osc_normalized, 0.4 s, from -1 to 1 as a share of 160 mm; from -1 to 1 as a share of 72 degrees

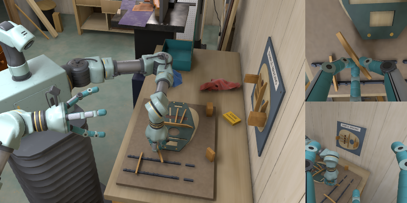R 408 69 460, 46 88 -7, 82 -46 -33, 142, tips 0 -82 147, 71 41 147, -71 41 147. L 402 326 76, -1 2 -100, 46 89 1, 4, tips 0 15 146, 8 -5 145, -5 -4 146. Base. Camera 962 -255 1033, -54 54 -65, 71 71 0

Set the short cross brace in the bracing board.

[0.000, 0.000, 0.000, 0.000, 0.000, 0.000, -1.00, 0.000, 0.000, 0.000, 0.000, 0.000, 0.000, 0.000, 0.000, 0.000, -0.033, 0.276, -0.005, 0.024, 0.000, 0.346, 1.00, 0.000, 0.000, 0.000, 0.000, 0.000, 0.000, 0.000, 0.000, 0.000, 0.000, 0.000, 0.000]
